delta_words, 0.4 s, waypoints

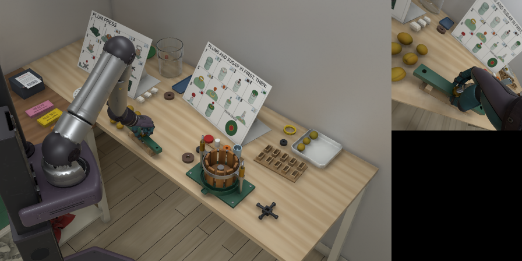R -211 1341 1400, 0 100 0, 76 0 65, 22, tips 15 28 124, 24 65 125, 6 65 125, -10 40 63, -21 40 56. Base. Camera 1391, 1 68 73, 100 -1 0

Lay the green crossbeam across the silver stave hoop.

R right 3 up 42 near 1 tipaway 0 close 15t504534486i497482494m499482493r500500496l500500498 B500500500
